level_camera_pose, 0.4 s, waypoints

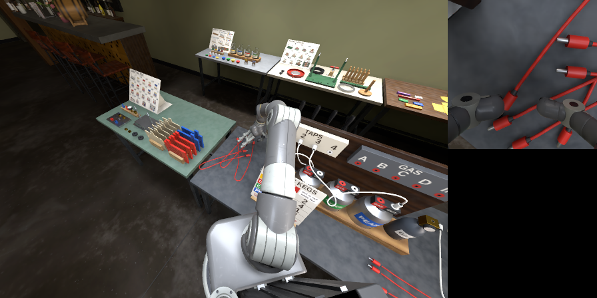R 233 838 762, -5 100 -2, -95 -5 -31, 34, tips 0 -31 156, 30 124 157, 0 26 160, -30 125 157. Base. Camera 1669, 0 77 64, 100 0 0
R558710440495600498405495469034t500500500i500500500m500500500r500500500 B500500500

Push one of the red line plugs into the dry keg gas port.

R558711441495600498404495472027t500504501m500497499
